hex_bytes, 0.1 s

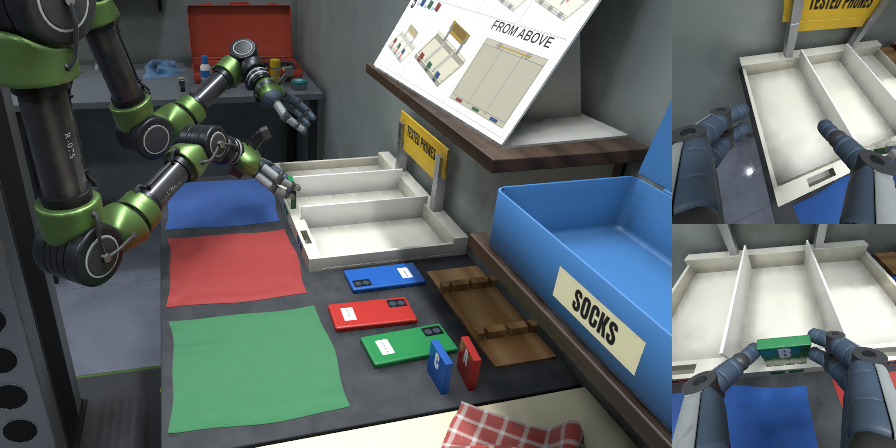R -89 547 1207, 80 58 17, 23 -3 -97, 50, tips 0 -34 145, 12 34 147, -12 34 147. L -64 480 1440, 76 63 -13, -14 -4 -99, 75, tips 0 47 146, 12 -46 147, -12 -46 147. Base. Camera 625, 2 47 88, 100 -3 0

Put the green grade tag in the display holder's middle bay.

7F5800804800800800B7C800800800800800800800800800800800800800800800656800800800800800800800800800800800800
